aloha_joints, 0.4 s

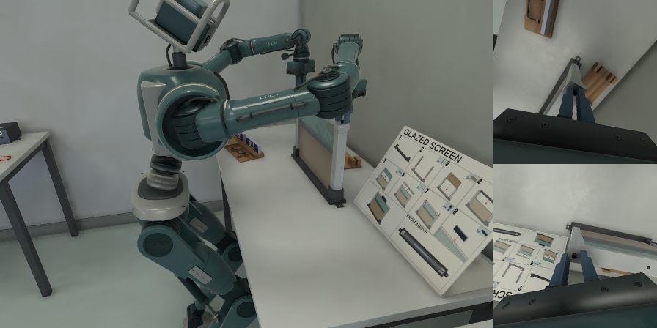R joints 102 21 -84 80 -80 102 -144, 497 -74 299, 0 0 -100, -42 91 0, 22. L joints 114 52 -100 86 -76 100 143, 495 315 299, 0 0 -100, 94 34 0, 9. Torso joints 348. Base. Camera 49 -962 608, 14 89 -43, 98 -18 -5
[1.983, 0.916, -1.745, 1.508, -1.335, 1.737, 2.503, 0.08, 1.786, 0.365, -1.459, 1.402, -1.397, 1.785, -2.512, 0.20, 0.348, 0.000, 0.000, 0.000]

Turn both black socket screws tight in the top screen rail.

[1.982, 0.914, -1.746, 1.505, -1.335, 1.738, 2.502, 0.00, 1.773, 0.370, -1.464, 1.411, -1.407, 1.774, -2.511, 0.20, 0.348, 0.000, 0.000, 0.000]
